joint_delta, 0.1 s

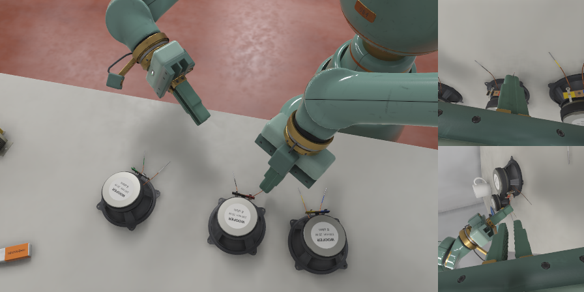R joints 70 -3 -35 32 -114 94 -28, 609 63 96, -12 90 -41, 14 -40 -91, 11. L joints 109 39 -126 102 -130 59 -105, 566 214 38, 40 -1 -91, -25 96 -12, 0. Torso joints 301. Camera 760 391 631, -24 -42 -87, -85 53 -3

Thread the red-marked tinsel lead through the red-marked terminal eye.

R501499500497500500498500 L499498492543356542602500
